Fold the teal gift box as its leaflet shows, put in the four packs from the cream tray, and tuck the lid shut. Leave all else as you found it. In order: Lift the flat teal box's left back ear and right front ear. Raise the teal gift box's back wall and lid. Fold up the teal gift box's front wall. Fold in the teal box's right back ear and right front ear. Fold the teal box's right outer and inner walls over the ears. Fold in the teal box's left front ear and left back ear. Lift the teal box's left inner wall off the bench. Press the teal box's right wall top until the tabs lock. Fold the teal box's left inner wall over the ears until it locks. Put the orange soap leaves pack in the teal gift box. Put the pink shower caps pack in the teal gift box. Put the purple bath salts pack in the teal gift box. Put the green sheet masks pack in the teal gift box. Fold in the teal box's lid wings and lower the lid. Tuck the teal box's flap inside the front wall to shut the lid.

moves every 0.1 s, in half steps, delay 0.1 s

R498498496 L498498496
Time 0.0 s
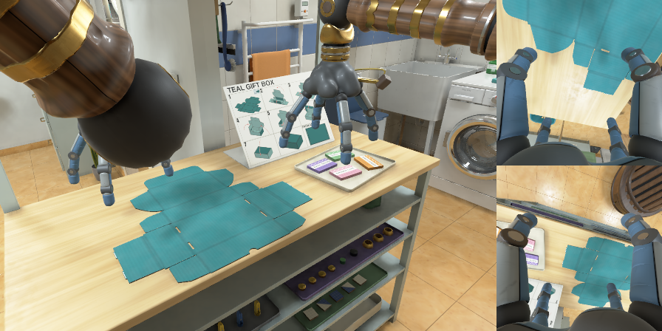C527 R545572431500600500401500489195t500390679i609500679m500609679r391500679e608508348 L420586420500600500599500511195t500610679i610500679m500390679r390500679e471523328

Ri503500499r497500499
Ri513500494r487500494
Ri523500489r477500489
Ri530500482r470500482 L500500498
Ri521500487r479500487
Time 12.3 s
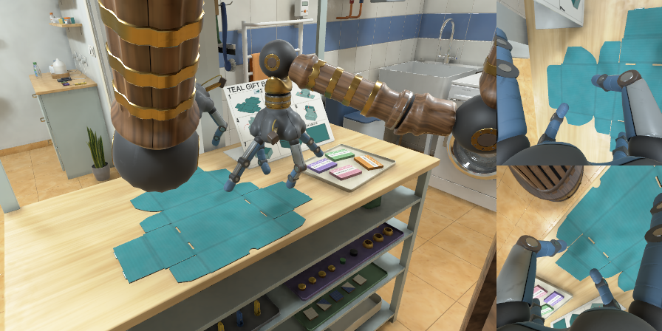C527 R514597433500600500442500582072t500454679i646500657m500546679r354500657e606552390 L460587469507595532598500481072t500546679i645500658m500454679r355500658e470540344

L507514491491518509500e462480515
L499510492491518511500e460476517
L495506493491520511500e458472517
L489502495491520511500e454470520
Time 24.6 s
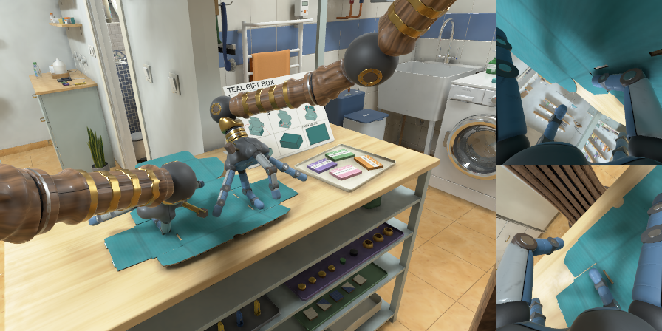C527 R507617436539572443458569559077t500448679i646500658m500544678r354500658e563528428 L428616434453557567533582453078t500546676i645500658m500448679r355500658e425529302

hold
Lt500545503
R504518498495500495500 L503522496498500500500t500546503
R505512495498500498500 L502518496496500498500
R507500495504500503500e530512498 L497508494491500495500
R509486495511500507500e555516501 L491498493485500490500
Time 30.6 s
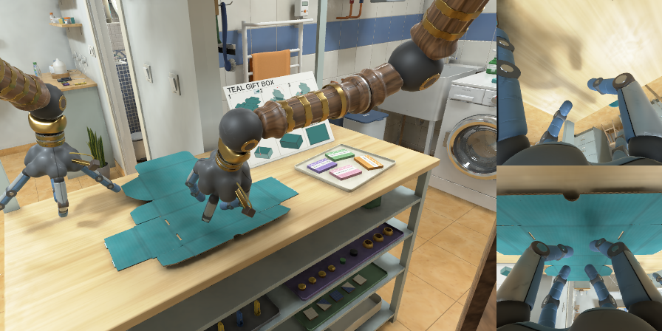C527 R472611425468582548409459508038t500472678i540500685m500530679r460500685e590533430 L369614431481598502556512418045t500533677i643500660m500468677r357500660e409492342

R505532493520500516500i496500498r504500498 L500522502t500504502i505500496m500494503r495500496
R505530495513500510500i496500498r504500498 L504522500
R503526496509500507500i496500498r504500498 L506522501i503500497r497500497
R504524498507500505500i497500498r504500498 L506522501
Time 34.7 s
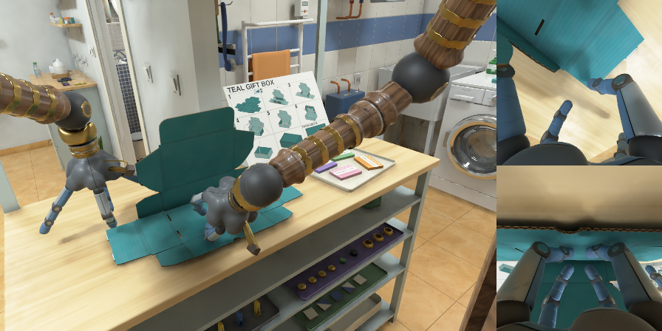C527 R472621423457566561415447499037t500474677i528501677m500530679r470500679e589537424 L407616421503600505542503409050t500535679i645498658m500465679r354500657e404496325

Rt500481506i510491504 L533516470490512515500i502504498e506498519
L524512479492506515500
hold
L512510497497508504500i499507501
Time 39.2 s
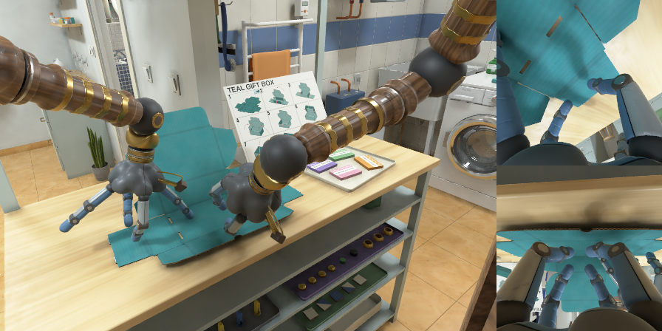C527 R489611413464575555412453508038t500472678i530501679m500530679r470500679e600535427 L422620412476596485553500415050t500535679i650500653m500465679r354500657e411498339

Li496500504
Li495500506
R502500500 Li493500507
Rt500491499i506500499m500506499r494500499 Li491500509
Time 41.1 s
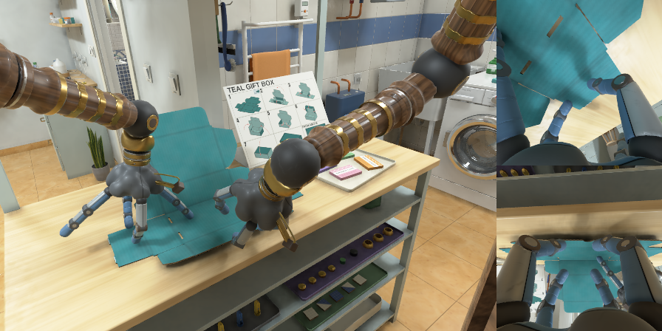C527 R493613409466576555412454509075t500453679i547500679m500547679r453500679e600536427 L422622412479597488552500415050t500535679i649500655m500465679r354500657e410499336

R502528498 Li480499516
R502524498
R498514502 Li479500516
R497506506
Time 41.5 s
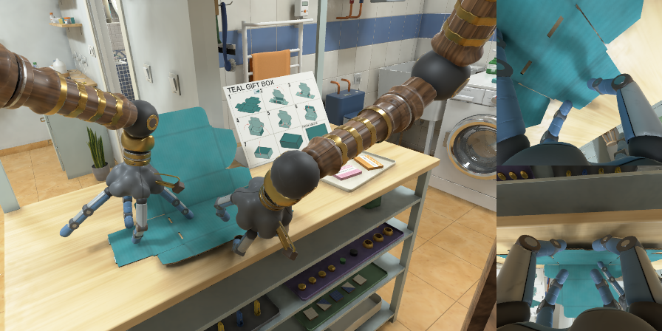C527 R493618409466576555412454509075t500453679i547500679m500547679r453500679e600537425 L423621412479597488552500415050t500535679i648500655m500465679r354500657e410499336

R495494509 Li478500516
R493486509 Li478500516
R493480509 Li478500517
R495478509
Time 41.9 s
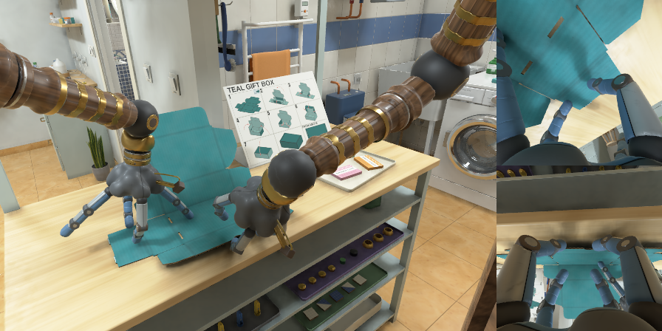C527 R491617411466576555412454509075t500452679i547500679m500547679r453500679e600536427 L423621413479597488552500415050t500535679i647500656m500465679r354500657e410499336

R493476511t500501499 Li478500517
R494476513 Li477500517
R492478515t500502499i499502500
R488478520t500502499i498504500
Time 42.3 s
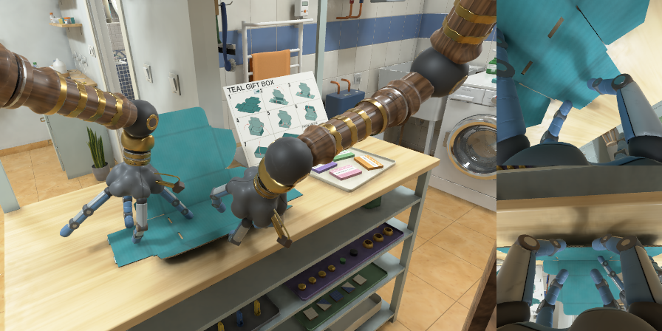C527 R490613412466577554412454509075t500452679i548499679m500547679r453500679e600535428 L423621412480597488553500415050t500535679i647500656m500465679r354500657e410499336

R483478528t500502500i495506499 Li478501516
R478478537i493507499
R472484548t500500501i491509498 Li480503515
R467490556t500499501i491509499 Li480504514
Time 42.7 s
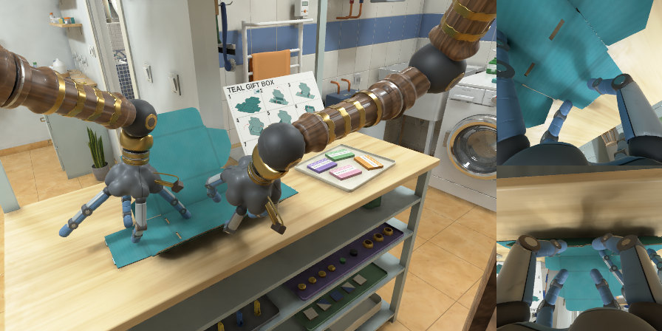C527 R487608417466577554411455508073t500455678i548498679m500547679r453500679e599533430 L422621413480597488553501416050t500535679i644497659m500465679r354500657e410499336

R467498558t500498500i495507499 Li481505513
R469502556t500499500i498503500
R470512552i503497501 Li482505512
R473518546i506492502e481494508 Li482505513
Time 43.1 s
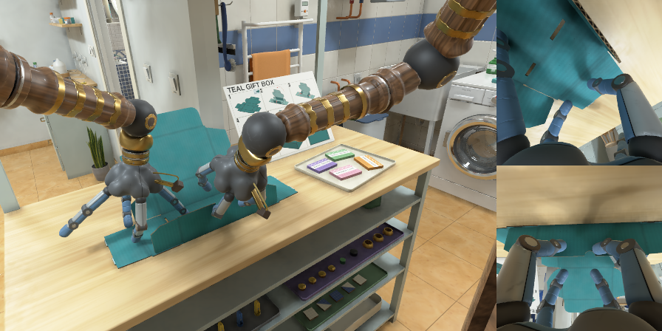C527 R479608430466577554411455509075t500453679i544506678m500547679r453500679e596531432 L422621413480597488554501416050t500535679i644499659m500465679r354500657e410499336

R482518534i508491502
R491514521i509490501 Li482505513
R497508510i508492501 Li483505513
R502504502i506493501 Li483505512
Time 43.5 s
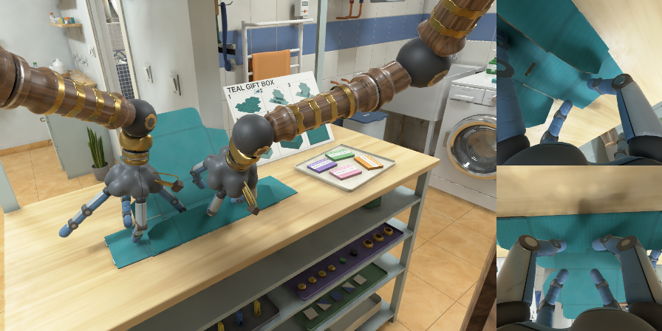C527 R475610436465577554412454509075t500453679i548499679m500547679r453500679e594531433 L422621413480597488554501416050t500535679i644499659m500465679r354500657e410499336

R509496493i505496502 Li484506512
R516490480i502501502
R522484467i498507501
R529482456i494510500 Li485505512
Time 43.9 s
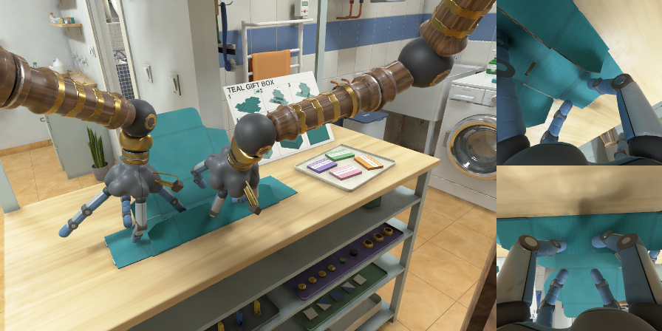C527 R477609434465577554412454509075t500453679i551495680m500547679r453500679e595531433 L422621413480597488554501416050t500535679i645500659m500465679r354500657e410499336

R530488450i491509499 Li485505511
R530490450i490508497
R530484452i492503497e505502495 Li488504510
R527478460i499498498 Li488504509
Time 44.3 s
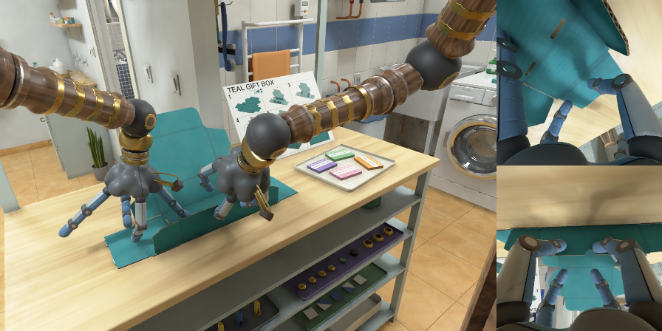C527 R483606424465576554412454508075t500453679i543505679m500547679r453500679e599532431 L422621413480597488554501416050t500535679i642500661m500465679r354500657e410499335

R515484476i505494501
Ri507495502 Li489504508
hold
Li490504507
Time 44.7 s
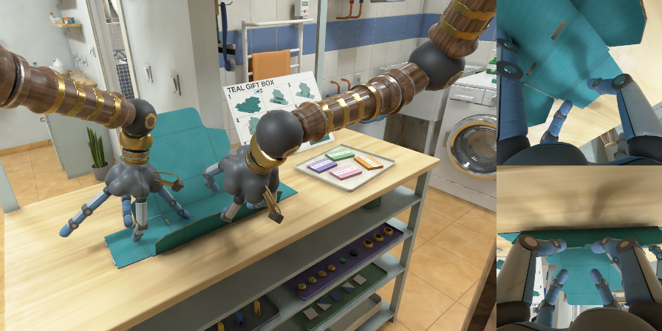C527 R486603419465576555412454509075t500453679i545501679m500547679r453500679e599532431 L422621413480597488554501416050t500535679i642500661m500465679r354500657e410499335

Ri501499500 Li490504506
Li491504506
R506494501494502499500 Li491504506
R515484504481506494500 Li490504506
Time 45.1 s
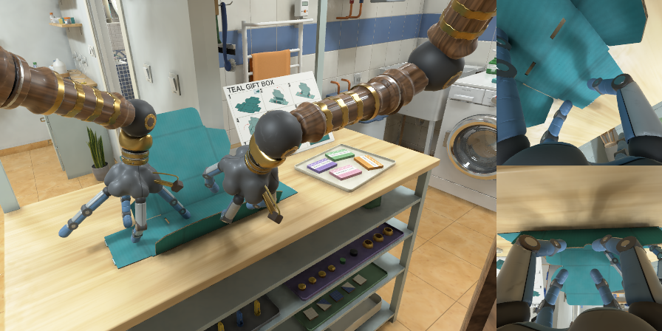C527 R486603419466576555412454509075t500453679i547500679m500547679r453500679e599532431 L422621413480597488554501416050t500535679i645500658m500465679r354500657e410499336

R524476515471512495500
R534476530466518500500 Li491504506
R538478544464522504500 Li494504505
R538480550465524506500
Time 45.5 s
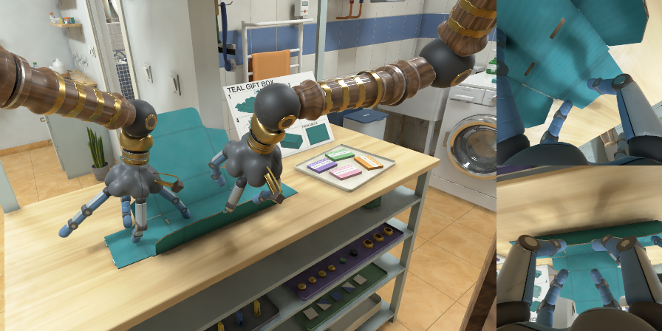C527 R492599423472588539413459528075t500453679i547500679m500547679r453500679e611530432 L422621413479597488554501416050t500535679i645500657m500465679r354500657e410499336

R539482554465526506500 Li494504505
R537484558464526504500 Li493504506
R536490564466526502500
R535496574466528498500 Li492504507
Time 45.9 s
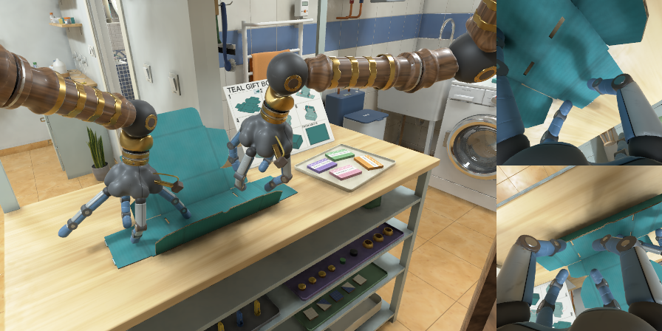C527 R500596433474594522421466551075t500453679i547500679m500547679r453500679e621529431 L422621412479597488555501416050t500535679i647500656m500465679r354500657e410499336

R532498581465528496500 Li491504508
R532500583467528496500
R532504581469528496500e497490512 Li489504509
R531510575471526495500e492490517 Li488504510
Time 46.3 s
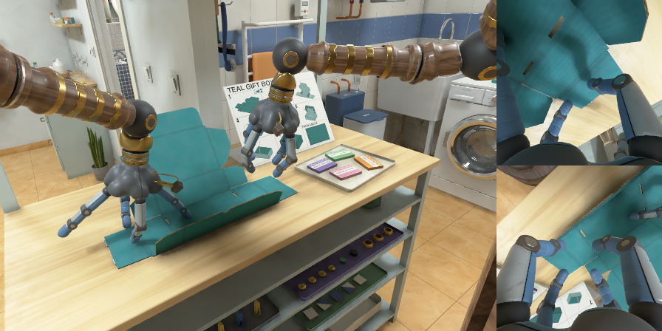C527 R507596450478598502435483574075t500453679i547500679m500547679r453500679e626528431 L421621412479597488554501416050t500535679i647500656m500465679r354500657e410499336

R530528563477520497500e491496509
R525554541486512500500e492506497 Li488504510
R519552520 Li486504511
R509526507500502500500
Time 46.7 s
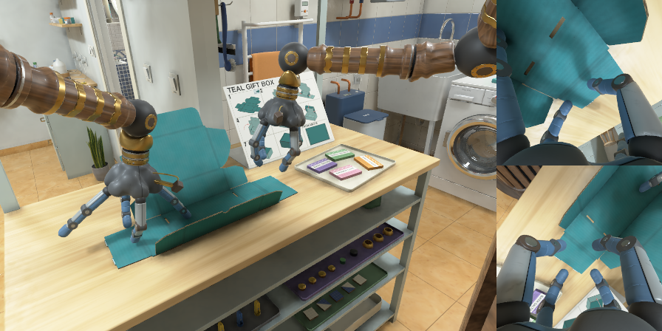C527 R514602463479597488447499585075t500453679i547500679m500547679r453500679e625527432 L422621413479597488554501416050t500535679i646500657m500465679r354500657e410499336

hold
hold
Li487503511
hold
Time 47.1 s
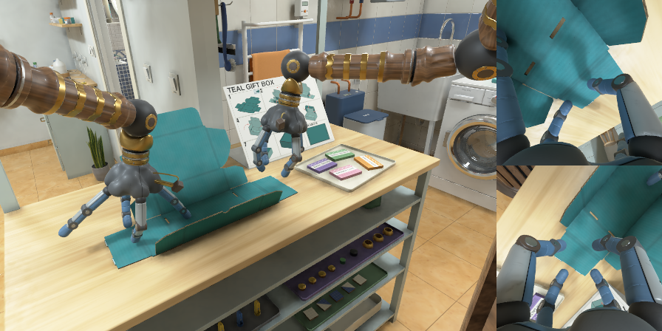C527 R515606464479597488448500585075t500453679i547500679m500547679r453500679e625528431 L422621413479597488554501416050t500535679i645500658m500465679r354500657e410499336

R500498498 Li488503510
R498498498 Li489503509
Li492503507
Li493504506
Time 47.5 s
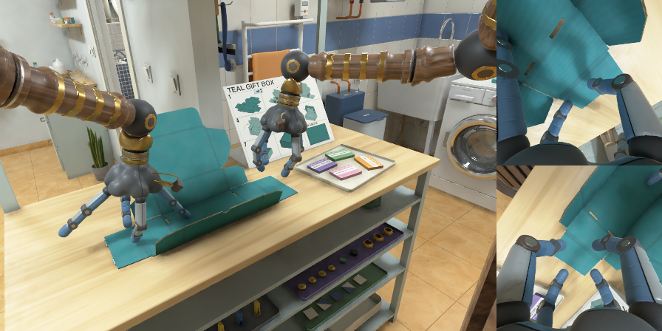C527 R514606464479597488448500585075t500453679i547500679m500547679r453500679e625528431 L422621413480597488554501416050t500535679i645500659m500465679r354500657e410499335

hold
hold
Rt500481502m500513502r506500501
Rt500479502 Li490504508
Rt500479502m500514502r506500501
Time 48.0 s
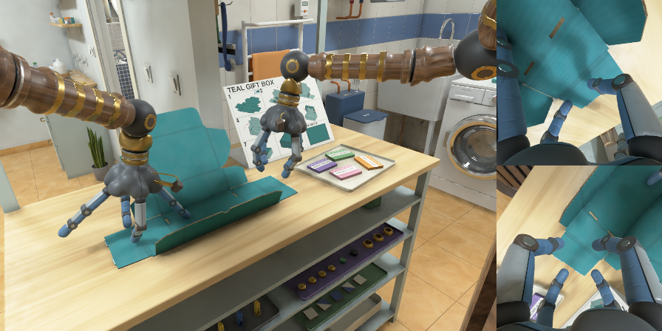C527 R514606464479597488448500585092t500442681i547500679m500554680r455500679e625528432 L422621413479597488554501416050t500535679i645500658m500465679r354500657e410499335

Rt500479499m500514501r506500501
Rt500479499m500514501r507500500 Li490503507
Rt500479497m500514500r508500499 Li490503508
Rt500479496m500514500r508500499 Li489504508
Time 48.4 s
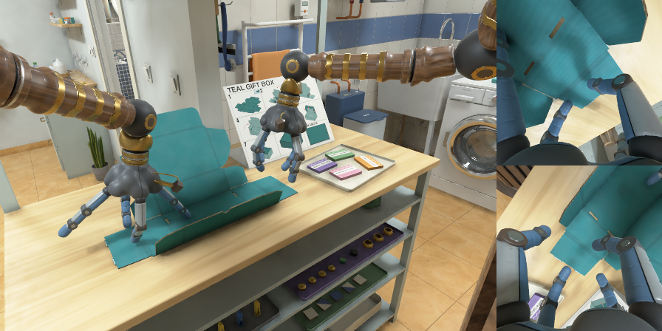C527 R514606464479597488448500585137t500414680i547500679m500571682r463500680e625528432 L422621413479597488554501416050t500535679i646500657m500465679r354500657e410499336

Rt500479494m500514499r506500499
Rt500479493m500514498
Rt500480492m500512499
Rt500485493m500508499 Li490504508
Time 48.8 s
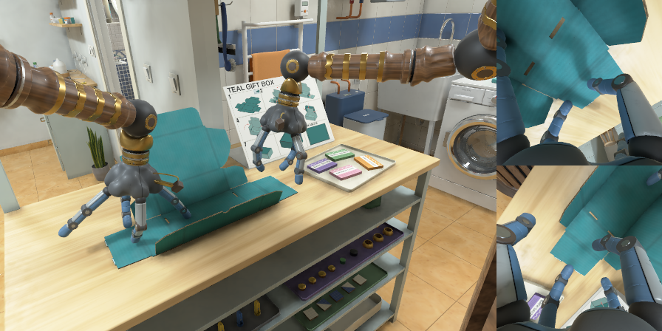C527 R514606464479597488448500585187t500383672i547500679m500590681r470500679e625528431 L422621413479597488554501416050t500535679i646500657m500465679r354500657e410499336

Rt500489495m500506500
R496504500t500493497m500505500
R476524515500496500500t500494498m500505500
R451544528500492500500t500494498m500505500 Li490504509
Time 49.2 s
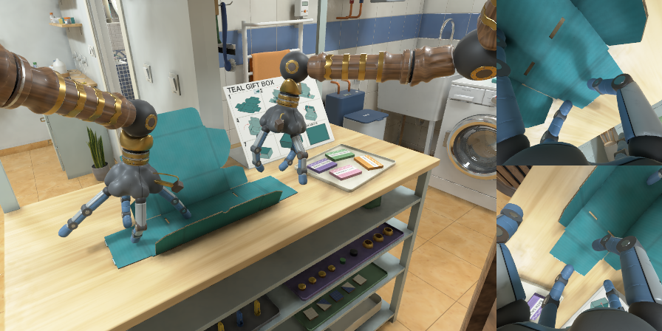C527 R513607465479597488447500585195t500372666i547500679m500597681r470500679e624528432 L422621413479597488554501416050t500535679i646500657m500465679r354500657e410499336

R437546514500492500500t500494498m500505500
R436536490t500494497m500505499 Li487504511
R451520466t500493496m500506499e458506501 Li488503510
R470506455t500493496m500505499 Li489503509
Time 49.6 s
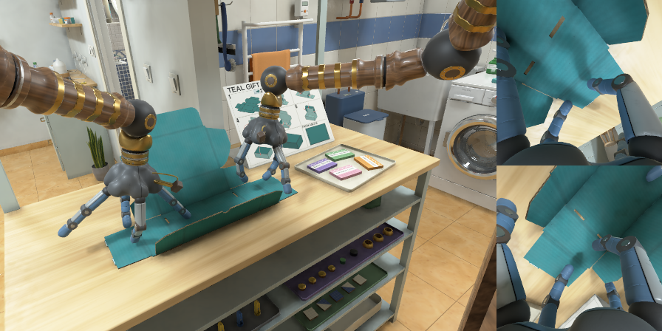C527 R500616466481597485443501582195t500364663i547500679m500603680r470500679e610528436 L421621413480597488554501416050t500535679i646501658m500465679r354500657e410499335

R495498456t500494496m500505499
R509498461t500493495m500504499 Li490503508
R509500477t500493495m501503500
Rt500494495m501500501 Li489503508
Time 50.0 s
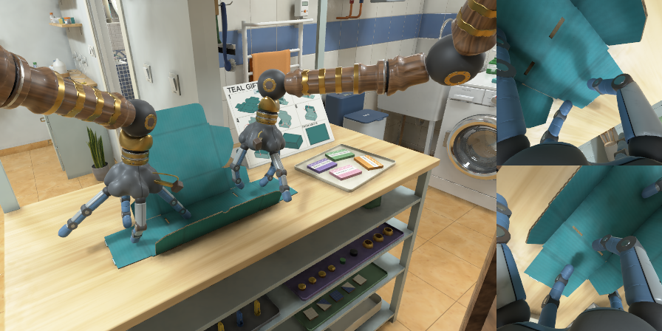C527 R499616458480597487444499583195t500354657i547500679m499612678r470500679e610530433 L422621413479597488554501416050t500535679i646500658m500465679r354500657e410499336

Rt500498498m502496502
Rt500501500m503490504
Rt500500499m503489504 Li488503510
R502500496t500512511m501496501 Li487503510
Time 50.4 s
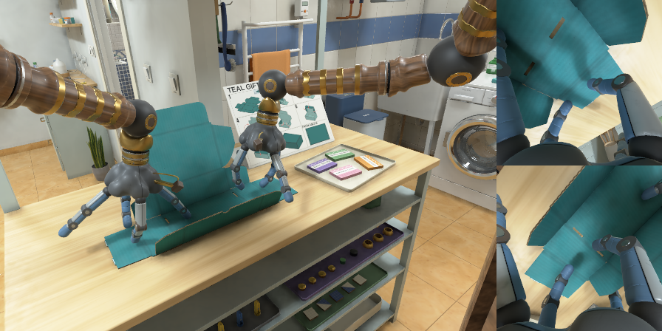C527 R499616458479597487444499583195t500351654i547500679m501612679r470500679e611531432 L422621413479597488554501416050t500535679i646500657m500465679r354500657e410499336

Rt500517514m499503498
Rt500523516m499505497 Li488504510
Rt500522513m499504498 Li487504510
Rt500522511m499497500 Li488504510
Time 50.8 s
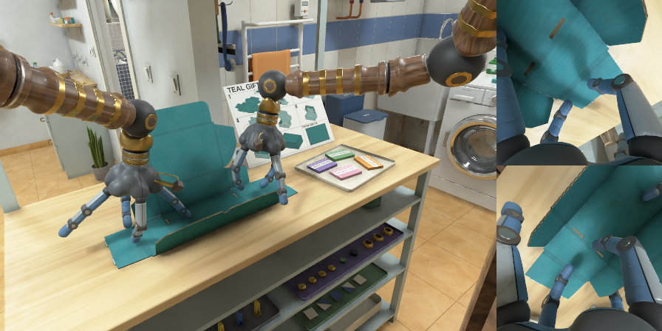C527 R499616457480597487444500583195t500373671i547500679m501613677r470500679e611531432 L422621413479597488554501416050t500535679i646500657m500465679r354500657e410499336

Rt500523510m500486505 Li489504509
Rt500525508m500486505
Rt500525506m500486504
Rt500526505m499486504
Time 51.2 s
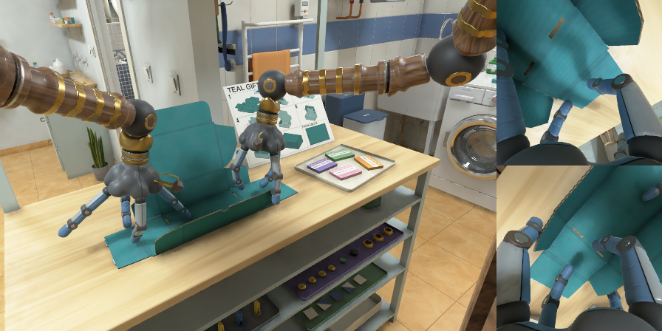C527 R499616457480597487443500583180t500403684i547500679m500603680r470500679e611531432 L422621413479597488554501416050t500535679i646500657m500465679r354500657e410499336

Rt500526502m499486503
Rt500526501m499486503
Rt500526498m500486502
Rt500526497m500486502
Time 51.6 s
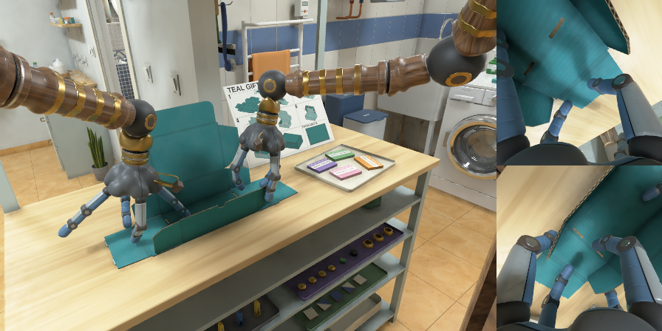C527 R499616457480597487444500583135t500435687i547500679m499589684r470500679e611531432 L422621413479597488554501416050t500535679i646500657m500465679r354500657e410499336

hold
hold
hold
R502500500
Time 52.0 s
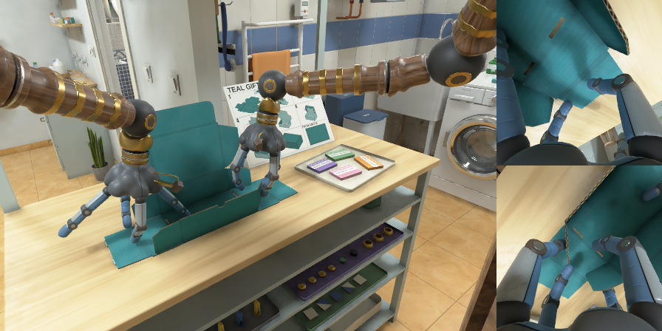C527 R499616457480597487443500582108t500455685i547500679m500582685r470500679e611531432 L422621413479597488554501416050t500535679i646500657m500465679r354500657e410499336

hold
hold
R502498498t500493497m500494500
hold
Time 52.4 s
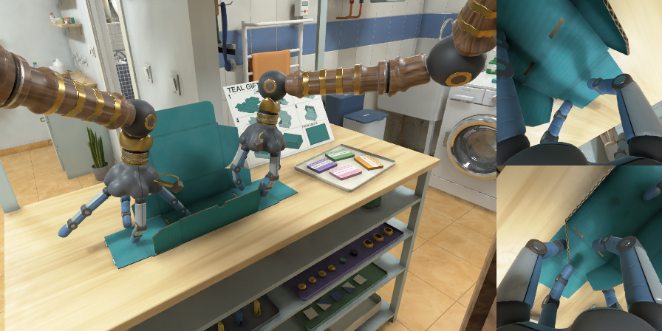C527 R500616457480597487443500582108t500453684i547500679m500581685r470500679e611531432 L422621413479597488554501416050t500535679i646500657m500465679r354500657e410499336

Rt500494497m500490500
Rt500494496m500486500
Rt500499496
Rt500508495m500490500
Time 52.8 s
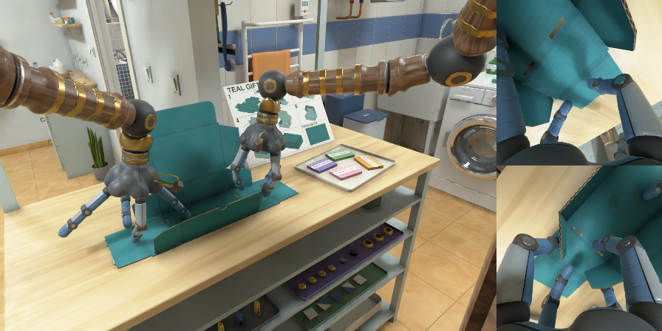C527 R500617457480597487443500582110t500444680i547500679m500574685r470500679e611531432 L422621413479597488554501416050t500535679i646501657m500465679r354500657e410499336

Rt500520494
Rt500518496m501494500
Rt500509499m501494500
Li489503509
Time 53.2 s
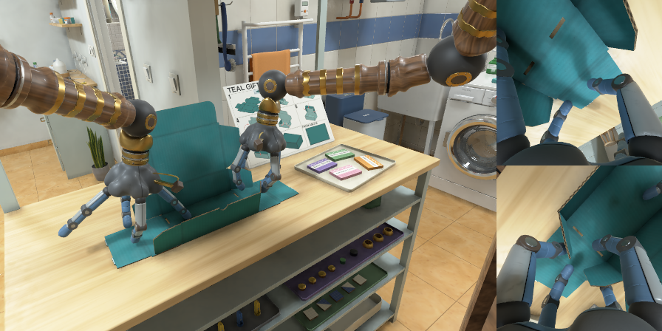C527 R500616457480597487443500582089t500461674i547500679m500570685r470500679e611531432 L422621413479597488554501416050t500535679i646501657m500465679r354500657e410499336

hold
Li489502509
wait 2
Rt500506498m500486499
Rt500510496
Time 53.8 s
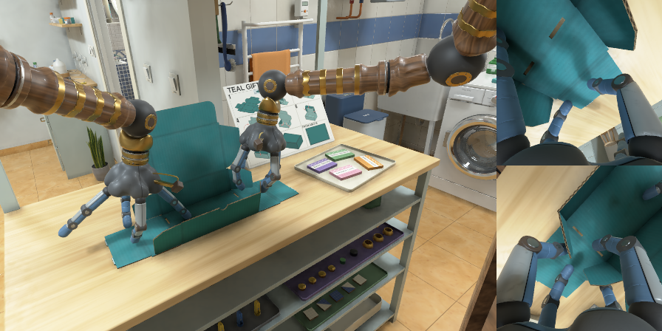C527 R500616457480597486443500583088t500462675i547500679m500569685r470500679e611531432 L422621412479597488554501416050t500535679i646500657m500465679r354500657e410499336

Rt500511495m500489499
Rt500506498m502496500
Rt501501500m503500500
Rt500498501
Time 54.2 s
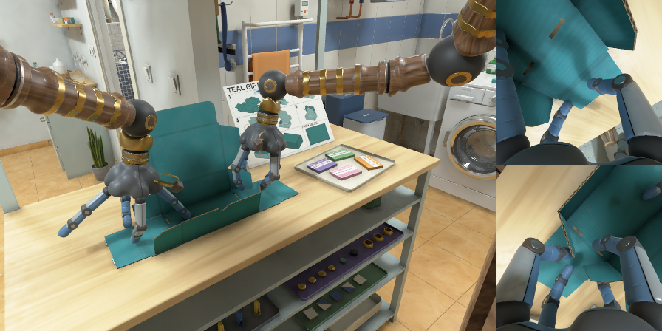C527 R500616457480597487444500583069t500471671i547500679m500560685r470500679e611531432 L422621412479597488554501416050t500535679i646500657m500465679r354500657e410499336

Rt501497501m503501500
hold
hold
hold
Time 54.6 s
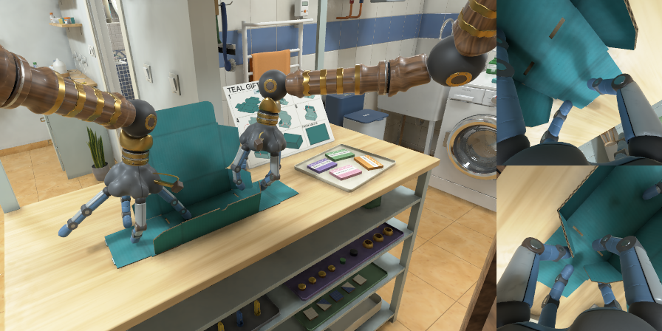C527 R500616458480597487444500583074t500469672i547500679m501562685r470500679e611531432 L422621412479597488554501416050t500535679i646500657m500465679r354500657e410499336

Rm499497498
Rm498488498
Li488502510
Rm501492500
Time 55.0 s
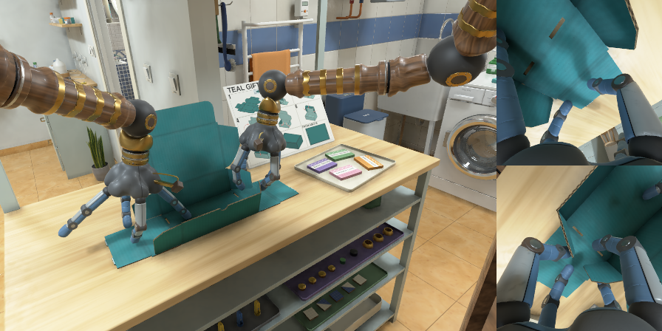C527 R500616457480597487444500583070t500469673i547500679m499558683r470500679e611531432 L422621412479597488554501416050t500535679i646500657m500465679r354500657e410499336

Rm502499500
Rm503502500 Li489502509
hold
hold
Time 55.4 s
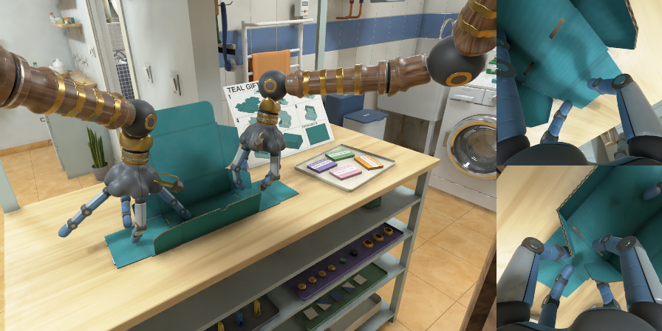C527 R500616457480597487444500583068t500468673i547500679m500557684r470500679e611531432 L422621412479597488554501416050t500535679i646500658m500465679r354500657e410499336

hold
hold
R498500496498500502500 Li490502508
R495500495497500506500
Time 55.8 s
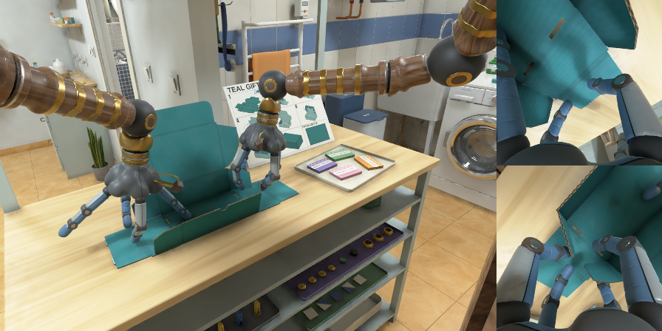C527 R499616457479597486444500583069t500468673i547500679m501557684r470500679e611531432 L422621412479597488554501416050t500535679i646500658m500465679r354500657e410499336

R491498489492498513500
R484496484484498520500
R480498482481500525500
R475500481481500526500e503516477
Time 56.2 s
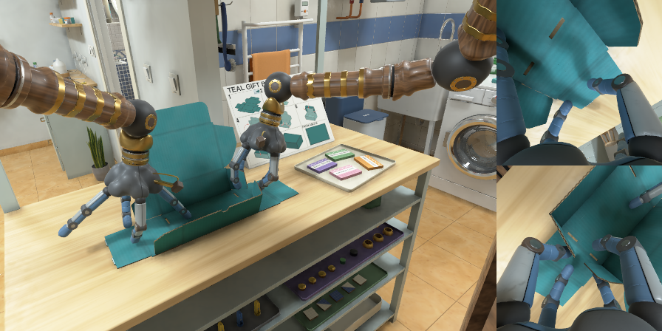C527 R496616455469592478443500582068t500468673i547500679m500557683r470500679e612533429 L422621412479597488554501416050t500535679i646500657m500465679r354500657e410499336

R474500481483500526500e499516478
R475500481485500524500e495516476
R482502484488500520500e492512483
R489500491493500511500 Li489503509
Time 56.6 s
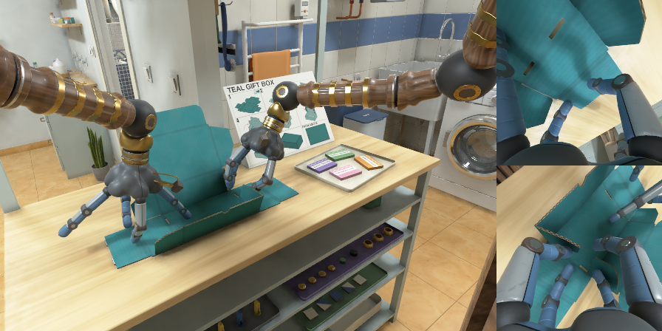C527 R490616451452582467443500582069t500468673i547500679m501556683r470500679e613537423 L422621412479597488554501416050t500535679i646500657m500465679r354500657e410499336

R500500498500500502500
R508498503505500493500
R519498510512500482500 Li489503509
R528496519517500476500
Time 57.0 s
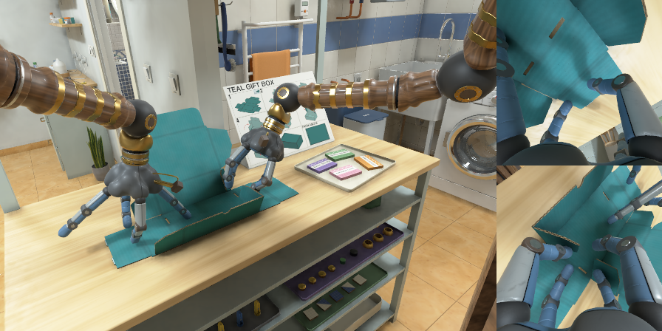C527 R491616451453583468443499582068t500469673i547500679m502556683r470500679e613537423 L422621412479597488554501416050t500535679i646500657m500465679r354500657e410499336

R535494524519500472500m500498500
R540494527520500469500m499495499
R546490531520500469500e497468545
R553486538520500469500e499466544
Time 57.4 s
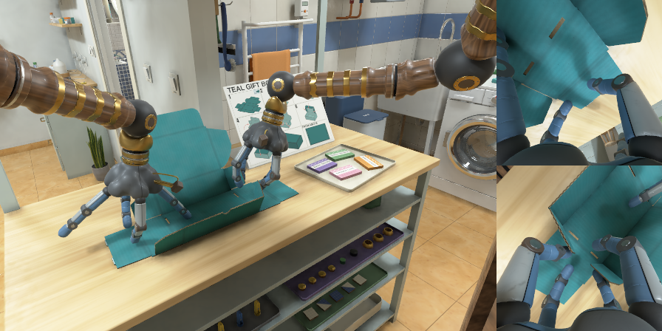C527 R500615457472594481443500582065t500468673i547500679m501553683r470500679e614532429 L422621412479597488554501416050t500535679i646500657m500465679r354500657e410499336

R562478549519500472500e505464540
R569474554517500476500m500499500e511464537
R574470561517500476500e515462537
R570470558513500478500e512464535
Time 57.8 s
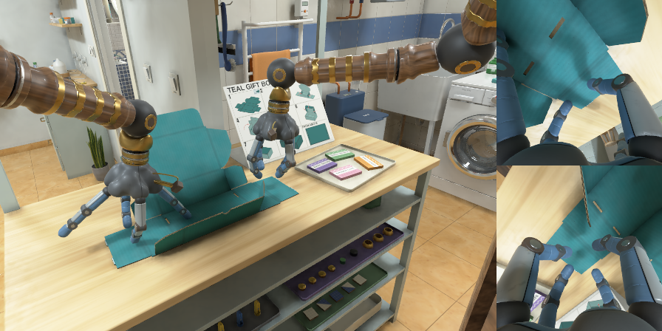C527 R514611469491600495444499583063t500468673i547500679m501551682r470500679e617525437 L422621412479597488554501416050t500535679i646500657m500465679r354500657e410499336

R545482537508500487500
R516494512
hold
R500498498500500498500
